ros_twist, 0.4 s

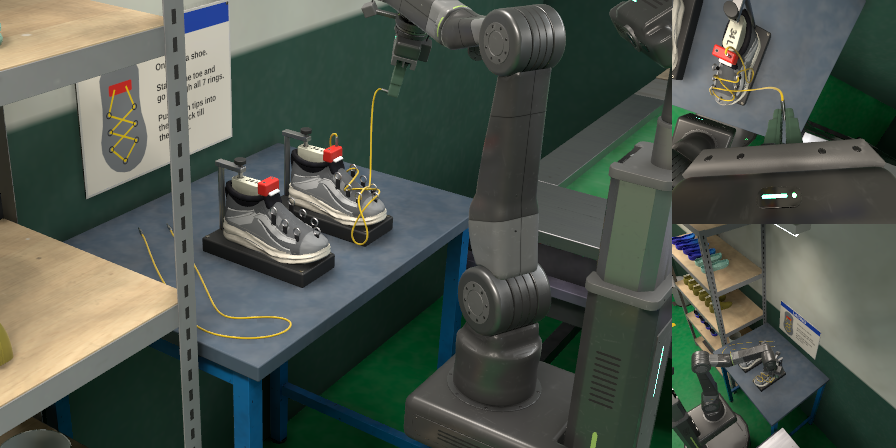R 440 -234 256, 25 -2 -97, 49 -86 15, 5. Base. Camera -530 1361 859, 51 -74 -44, -82 -58 3

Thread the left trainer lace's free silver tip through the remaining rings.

twist: {linear: {x: -0.041, y: 0.038, z: -0.283}, angular: {x: 0.22, y: 0.25, z: -0.97}}
gripper: {position: 0.007}
cmd_vel: {linear: {x: 0.000, y: 0.000}, angular: {z: 0.000}}
